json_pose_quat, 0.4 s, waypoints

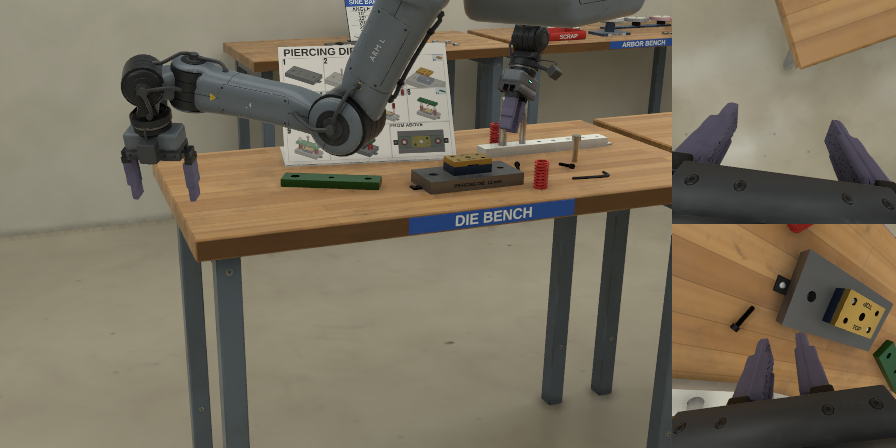R 362 -539 105, -1 40 -92, -3 92 40, 26. L 559 317 117, 11 -22 -97, -88 -48 1, 94. Base. Camera -628 1274 566, 61 -73 -32, -77 -64 -1
{"right": {"position": [0.362, -0.539, 0.105], "rotation": [0.002, 0.016, -0.979, -0.202], "gripper": 0.026}, "left": {"position": [0.559, 0.317, 0.117], "rotation": [0.069, 0.855, -0.504, 0.104], "gripper": 0.094}, "base": [0.000, 0.000, 0.000]}

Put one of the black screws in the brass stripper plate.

{"right": {"position": [0.361, -0.560, 0.098], "rotation": [0.081, -0.282, -0.937, -0.191]}, "left": {"position": [0.558, 0.317, 0.116]}}
